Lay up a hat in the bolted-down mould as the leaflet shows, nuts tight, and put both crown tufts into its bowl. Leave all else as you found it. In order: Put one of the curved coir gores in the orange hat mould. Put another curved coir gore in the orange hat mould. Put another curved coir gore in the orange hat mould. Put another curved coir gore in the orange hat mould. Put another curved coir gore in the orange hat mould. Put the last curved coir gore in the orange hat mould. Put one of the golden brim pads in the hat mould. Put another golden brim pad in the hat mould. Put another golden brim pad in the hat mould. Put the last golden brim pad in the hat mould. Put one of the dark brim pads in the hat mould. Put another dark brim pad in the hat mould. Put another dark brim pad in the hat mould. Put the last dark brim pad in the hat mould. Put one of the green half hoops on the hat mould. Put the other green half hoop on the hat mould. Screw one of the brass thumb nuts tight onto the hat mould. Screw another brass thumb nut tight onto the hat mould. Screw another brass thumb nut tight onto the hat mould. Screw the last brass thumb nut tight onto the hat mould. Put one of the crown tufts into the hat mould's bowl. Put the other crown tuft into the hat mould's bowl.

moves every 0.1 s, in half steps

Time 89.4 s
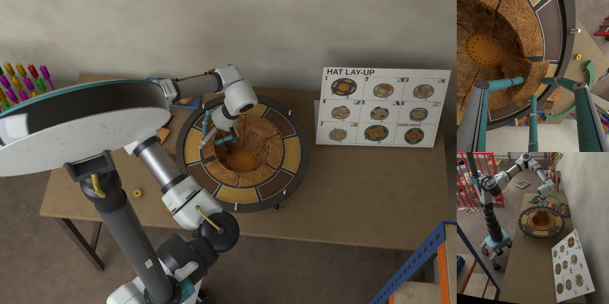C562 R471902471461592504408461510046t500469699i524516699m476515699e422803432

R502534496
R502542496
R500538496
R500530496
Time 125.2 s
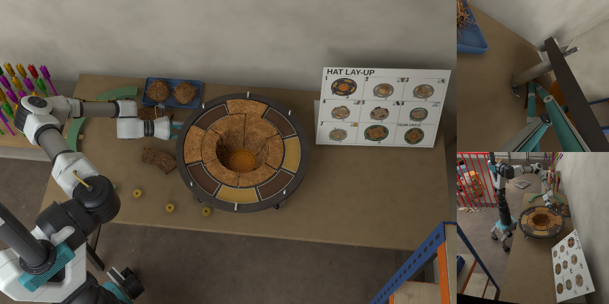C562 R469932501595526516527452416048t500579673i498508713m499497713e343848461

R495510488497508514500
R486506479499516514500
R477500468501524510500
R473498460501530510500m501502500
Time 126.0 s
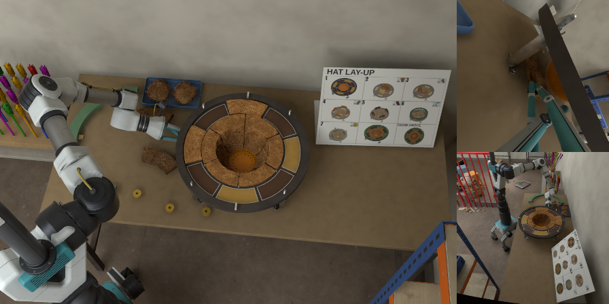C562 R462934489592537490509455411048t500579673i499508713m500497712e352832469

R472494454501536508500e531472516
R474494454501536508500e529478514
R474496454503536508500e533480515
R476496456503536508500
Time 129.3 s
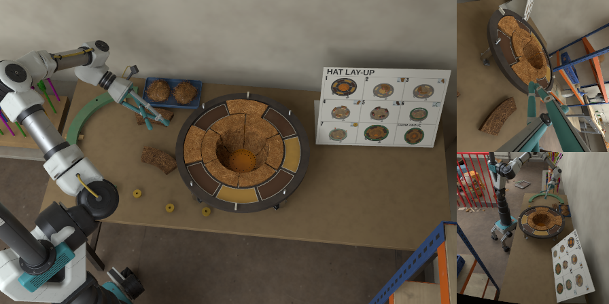C562 R434890484580545459480456413048t500579673i498508713m500497712e345796453

hold
hold
hold
R500500502511494493500
R500502506523486484500
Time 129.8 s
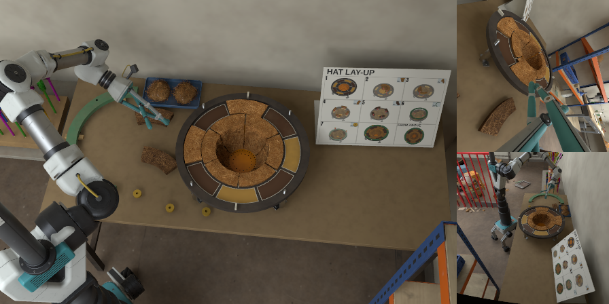C562 R434890484580544460480457412048t500579673i498508713m500497712e344796452

R501504508530482477500
R501504510534480473500
R501506512534478473500
R501510512536478471500
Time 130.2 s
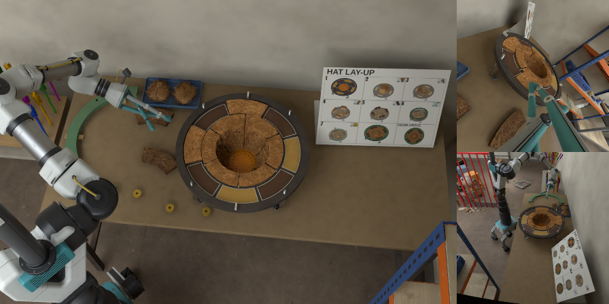C562 R435890488590538477486477404048t500579673i498508713m500497712e333803444

R501512512536478471500e435582461
R503516512534478471500
R503528512534478473500
R503544512532478473500
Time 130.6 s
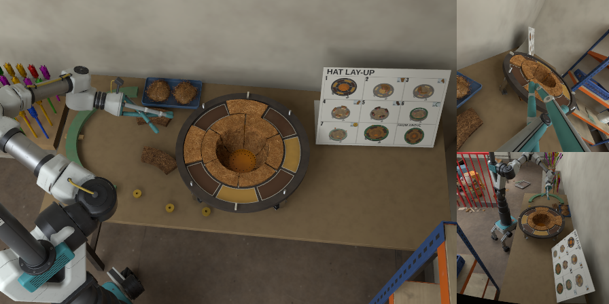C562 R436893491597525496496499400048t500579673i498508713m500497712e322818437

R503572508524484480500
R502596504515490487500
R502614502e509606515
R502620498
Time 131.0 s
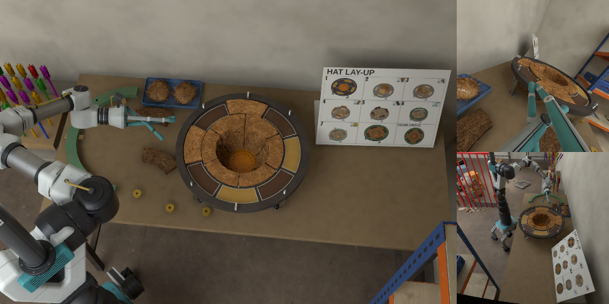C562 R436907494599515506504510401048t500579673i498508713m500497712e318839434

R500618498
R500610496
R500584496
R500556496
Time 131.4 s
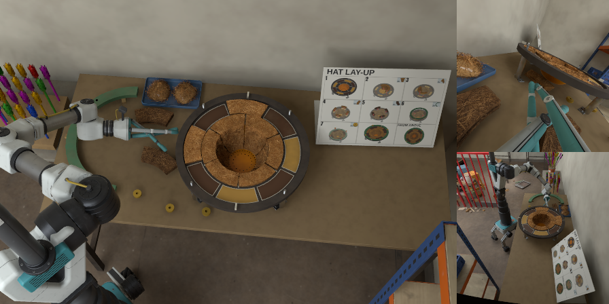C562 R436926494599515506504510401048t500579673i498508713m500497712e322854436

R500528498
hold
R500500498
hold
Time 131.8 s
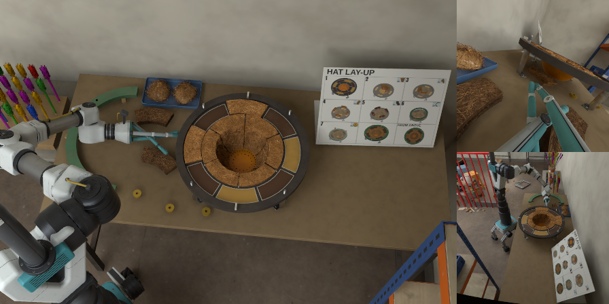C562 R436930494599515506504510401048t500579673i498508713m500497712e323856437

hold
R522500502498502504500
R545504506497506506500
R567504507
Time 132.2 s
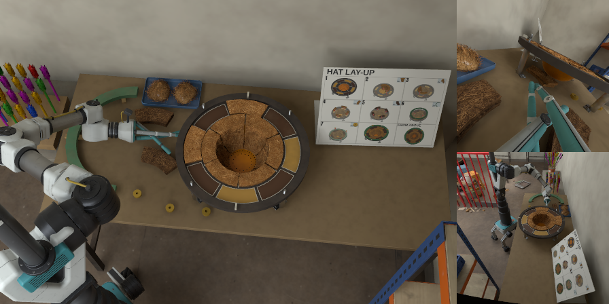C562 R441930494598517503502509400048t500579673i498508713m500497712e324856439

R575502504
R578500500e537514541
R578498498
R580500497
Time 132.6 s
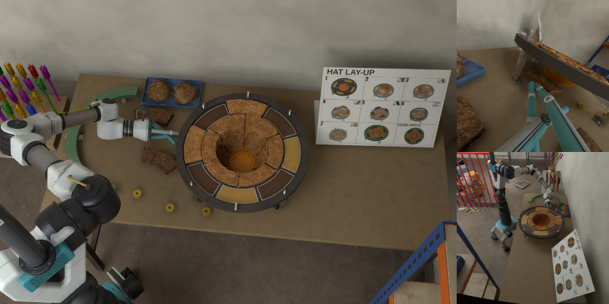C562 R454931495598518503501509400048t500579673i498508713m500497712e330857446

R580500497
R580498499
R580498499
R580498499
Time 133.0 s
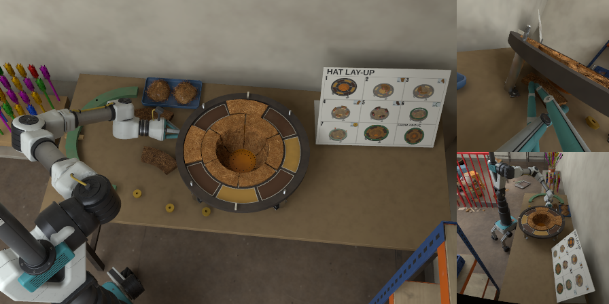C562 R468931495598518503501509400048t500579673i498508713m500497712e336861452

R578500500
R575500508
R568498519
R551498536
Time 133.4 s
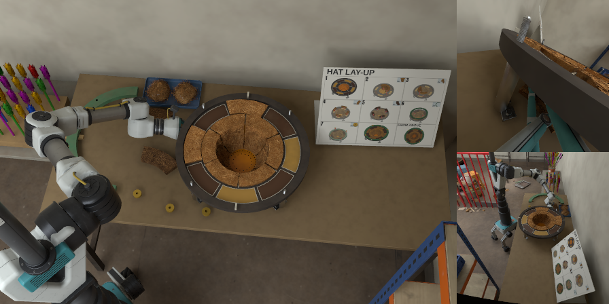C562 R480932498598518503501509400048t500579673i498508713m500497712e344864458

R532498546
R515504539500500506500
R506508522499500510500
R494508502499504510500
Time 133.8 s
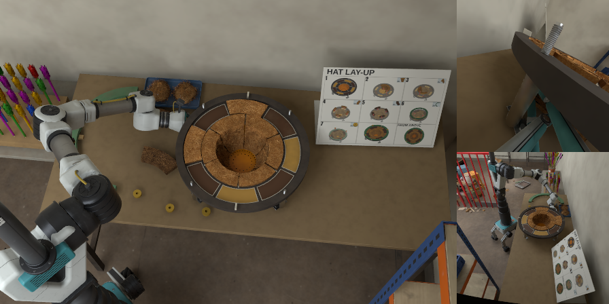C562 R483933504598521502500508400048t500579673i498508713m500497712e350863463

R483506487501510508500
R470500478500518504500e509472515
R460500473502524504500
R457498469502526502500
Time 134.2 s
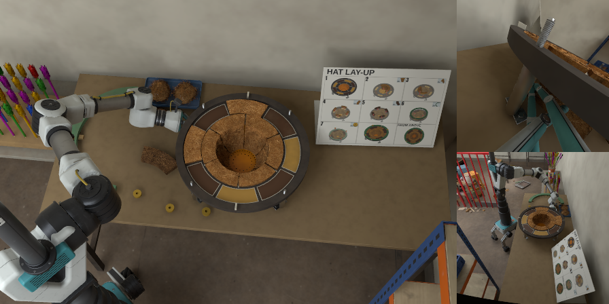C562 R478934500597524492490508401047t500579673i498508713m500497712e350858465

R455498468502528502500
R457496465500528502500t500501500
R457496465500530502500
R459496465502530502500t500502499
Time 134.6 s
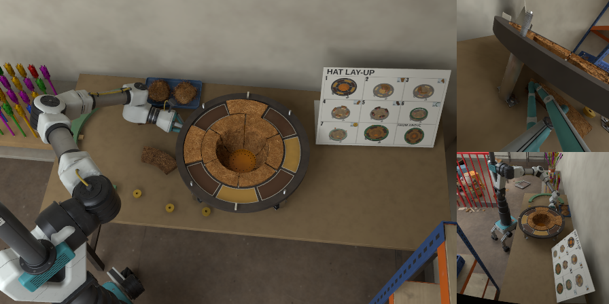C562 R471934494594525476474508404048t500579673i498508713m500497712e350854466

R459496467502528502500t500500501
R468494473500524500500
R476490478498518496500t500499500
R483482487497510490500
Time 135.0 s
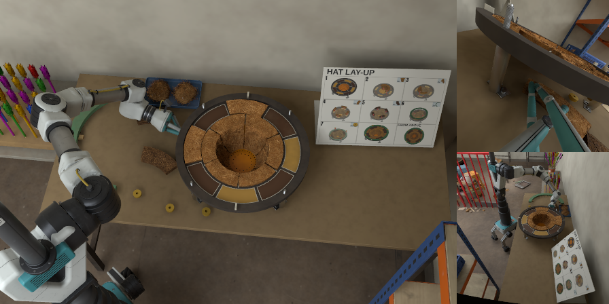C562 R465933489590524464462508408048t500579672i498508713m500497712e351853467

R482478497495504486500
R465480509
R445488521498500494500t500500501
R430494526e489504493
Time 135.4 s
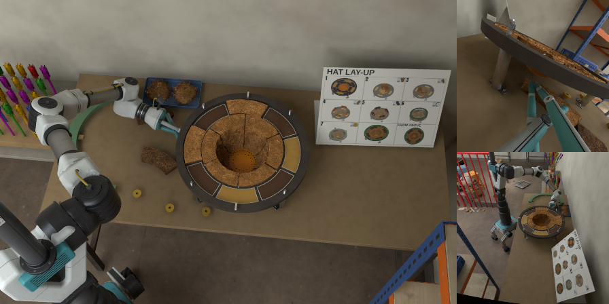C562 R459931491591519463461508408048t500579673i498508713m500497712e349855464

R424496528e492504495
R422498528e494504495
R424498528e496508494
R436496523
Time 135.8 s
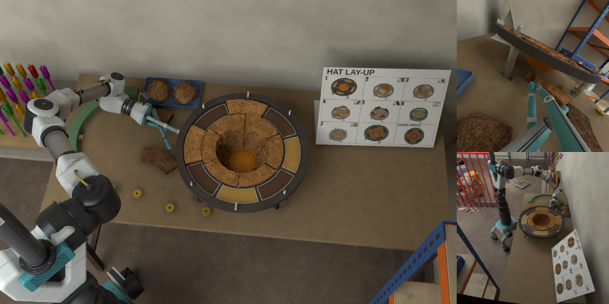C562 R445931496591519463461508408048t500579673i498508713m500497712e346855463

R451496518
R471496510
R486498503
hold
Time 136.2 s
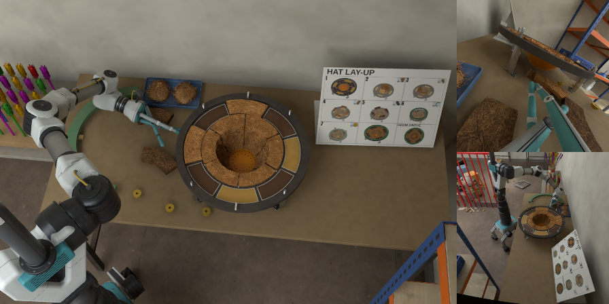C562 R440930498591518463461508408048t500579673i498508713m500497712e345855462

hold
hold
R500476496
R500450496
R500416498
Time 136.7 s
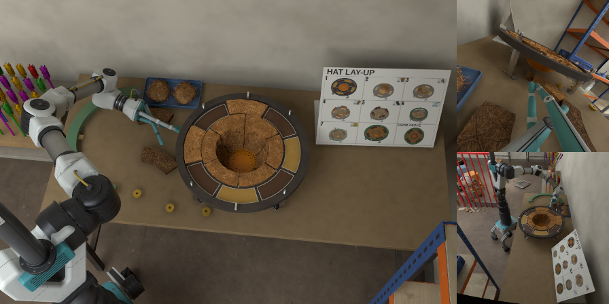C562 R440926498591519463461508408048t500579673i498508713m500497712e344853462

R500392498e480424496
R502374496e480414496
R500368496e481410491
R500370496e485418489
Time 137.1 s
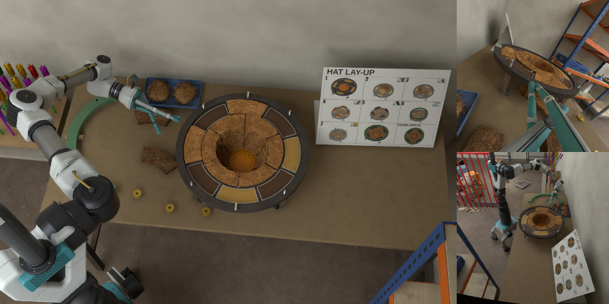C562 R440906498591519463461508408048t500579673i498508713m500497712e340838460

R500380496e489428489
R500404496e493446491
R502432496e498464494
R500460498
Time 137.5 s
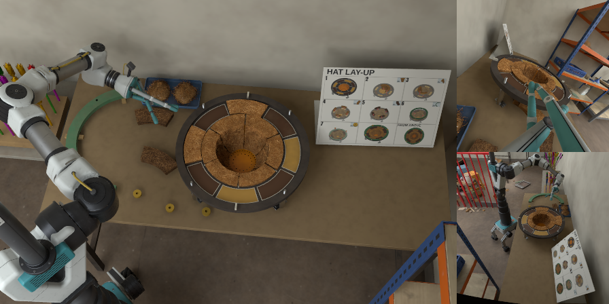C562 R440890498591519463461508408048t500579673i498508713m500497712e337826457

hold
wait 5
R500498496
hold
R500498494
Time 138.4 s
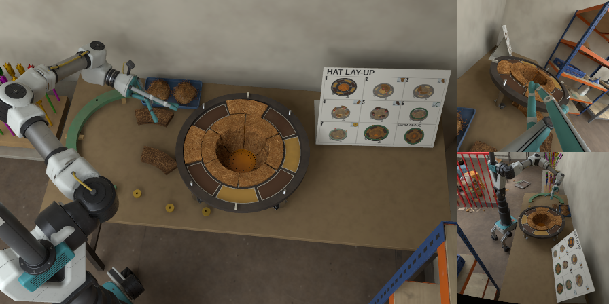C562 R440889498591518463461508408048t500579673i498508713m500497712e337825457

hold
hold
hold
R500498496493500513500
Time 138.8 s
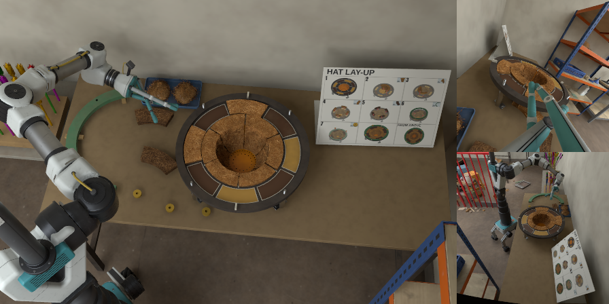C562 R440889498591519463461508408048t500579673i498508713m500497712e337825457

R498498494484500525500
R497498492473498542500
R497502490468496553500e558408523
R495518488465492559500e570406526
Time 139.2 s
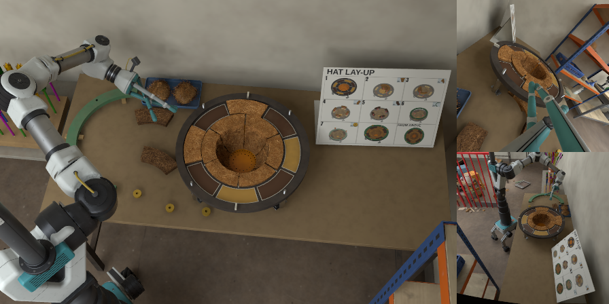C562 R439891497585534460463484408048t500579673i498508713m500497712e342814458

R495538490467492557500e577430532
R497564492477492542500e559480535
R498588496488496523500e539530537
R498604498e521564536
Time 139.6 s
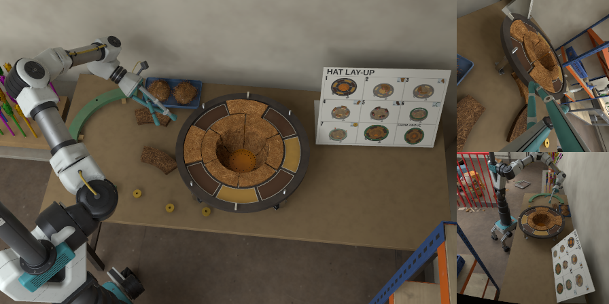C562 R438904496578547458473464411048t500579673i498508713m500497712e351807463

R498610498e517580535
R502610496
R502608496
R500600496
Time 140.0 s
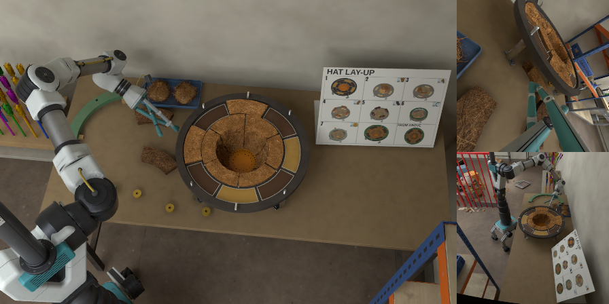C562 R438923496577547458473464411048t500579673i498508713m500497712e353821468

R500588496
R500564496
R500542498
R500520498
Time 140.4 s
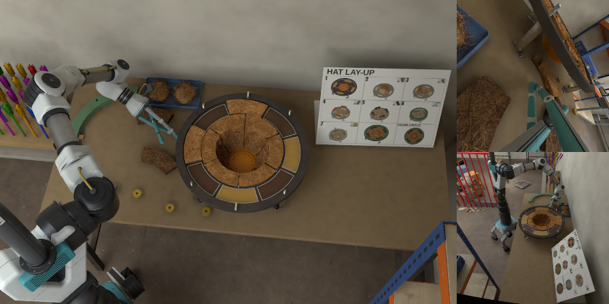C562 R438934496577547458473464411048t500579673i498508713m500497712e354831470

hold
hold
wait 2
R524498498
R546498500
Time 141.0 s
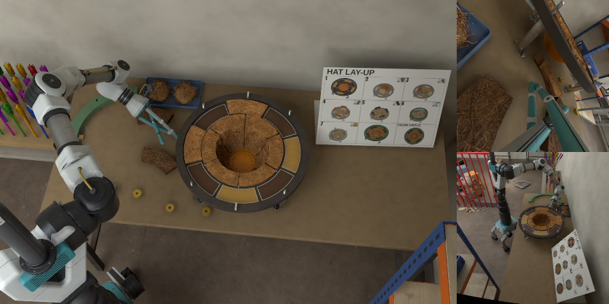C562 R439935496577547458473464411048t500579673i498508713m500497712e355832470

R568500500e548508524
R574500502e552510526
R579500504500500502500e552512524
R578500502e550516522
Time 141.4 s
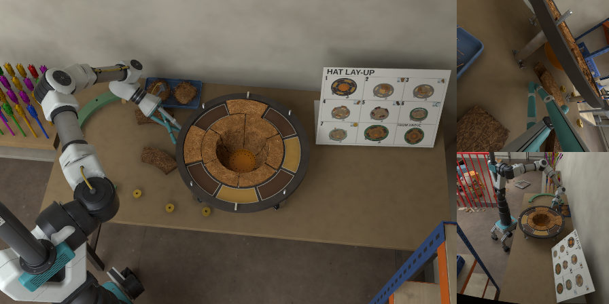C562 R451935497577547457473464411048t500579673i498508713m500497712e362833474

R579500504e552518522
R576500500500498500500e550518520
R560500493500494500500e531510512
R539498481500490500500e512502505
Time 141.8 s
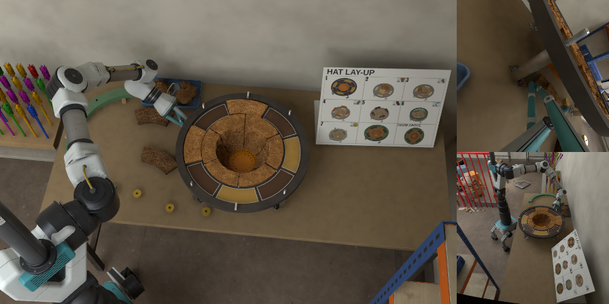C562 R464936497577548458474463411048t500579673i498508713m500497712e369834477

R511496465500484500500
R488496453500482500500i497497499
R476496446500480498500
R471496444500478498500i498497499
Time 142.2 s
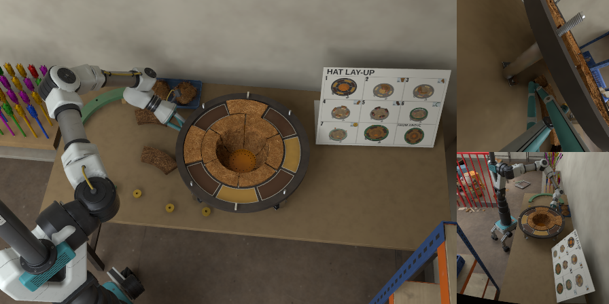C562 R464936492581548466483463409048t500579673i498508713m500496712e363831474

R471498444500478500500
R473498444500478500500
R475498442500480500500
R476498446500480498500
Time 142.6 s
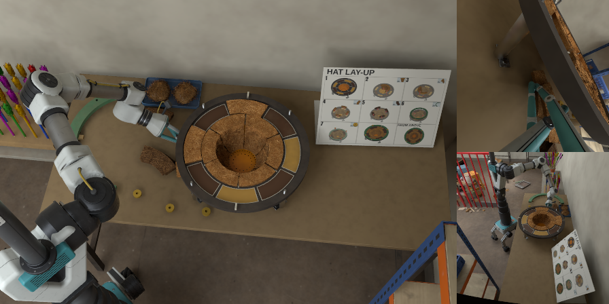C562 R460936483585547477495463407048t500579673i498508713m500496712e351829468

R477498460500484500500
R476498480500488500500
R464498505500494500500
R448498524
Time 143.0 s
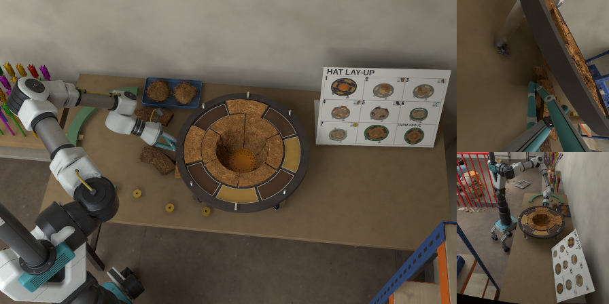C562 R456936479587547484502463407048t500579673i498508713m500496712e344829463

R435496533
R429496538
R427496538e487498489
R429498538e489500491
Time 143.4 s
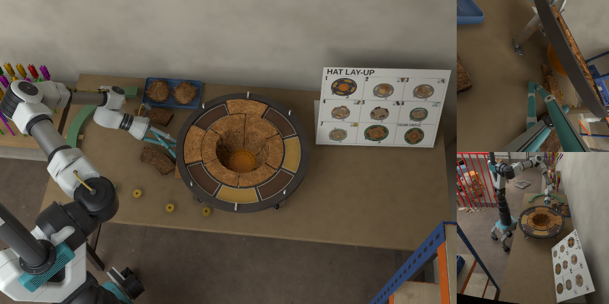C562 R444936486587547484502463407048t500579673i498508713m500496712e340828460

R438498531e494500495
R454498522
R473496512
hold
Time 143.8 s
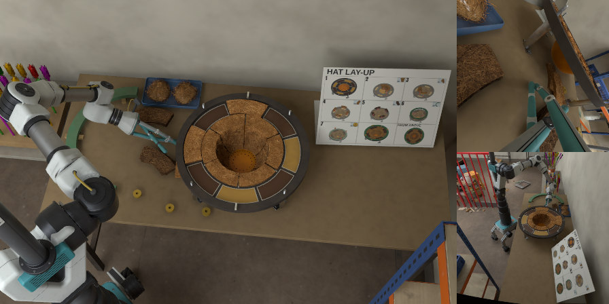C562 R435936490587547484502463407048t500579673i498508713m500496712e339828459

R496496500
hold
R500498498
hold
R499488490
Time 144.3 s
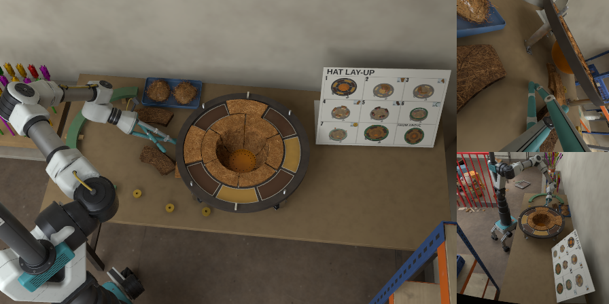C562 R435936491587547484502463407048t500579673i498508713m500496712e339828459

R500468476
R499452462510506505500
R498450450525516514500
R502458446538528523500
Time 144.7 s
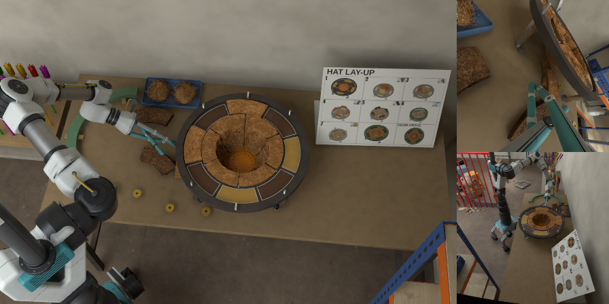C562 R434930485584552484499471404048t500579673i498508713m500496712e337820456

R506472447549536530500
R518486452546538528500
R537498457536532523500
R543508466523522514500
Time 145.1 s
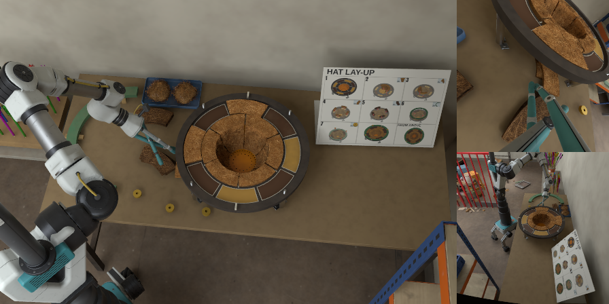C562 R437929477571569483482494402048t500579673i498508713m500496712e345803457

R536518479
R519526488
R503530494
R485526493500500500500
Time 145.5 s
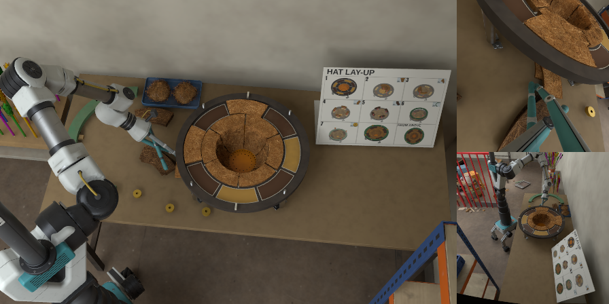C562 R441934475569570483479496402048t500579673i498508713m500496712e350804461

R467516493
R451504492500500498500
R443498491
R441498489
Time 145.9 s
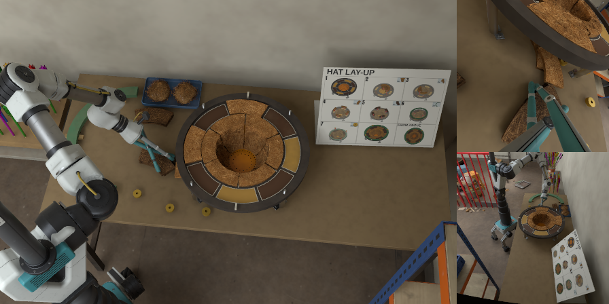C562 R433935474570570483479497402048t500579673i498508713m500496712e345806458

R443500489500500498500
R443500491498500496500
R443498491
R443498491e470508474
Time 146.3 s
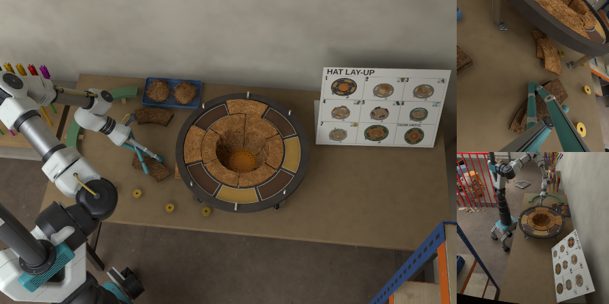C562 R423935473571568482479496402048t500579673i498508713m500496712e338807452

R443498491500500498500e472506474
R443498491e474508476
R441498491500500496500e474510476
R443498491e474512476
